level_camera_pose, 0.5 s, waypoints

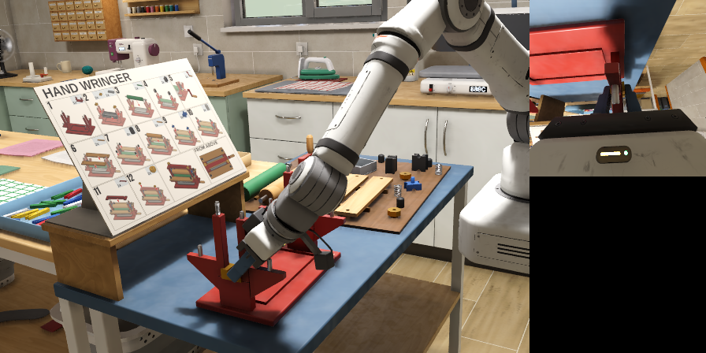R -69 440 880, -58 74 34, -50 0 -87, 25. Base. Camera 528, -2 30 95, 100 6 0
R483610470442574534450500413025 B500500500

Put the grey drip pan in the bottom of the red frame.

R484607469442574534450501413035
